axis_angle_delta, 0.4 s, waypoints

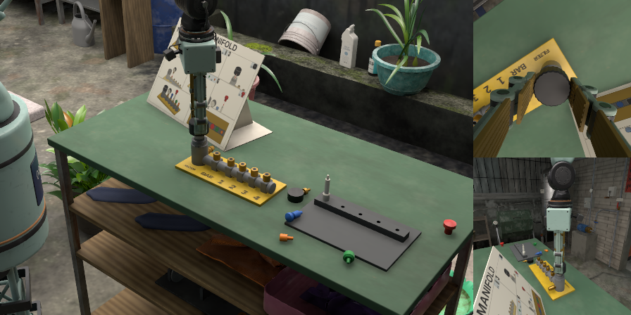R 572 139 142, 0 0 -100, 10 100 0, 52. Base. Camera 217 -1399 976, 25 82 -52, 96 -29 1

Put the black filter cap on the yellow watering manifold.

position: 0.4 0.0 -0.9; rotation: -0.29 0.95 0.08 4.8; gripper: 4.3
base: 0.0 0.0 0.0
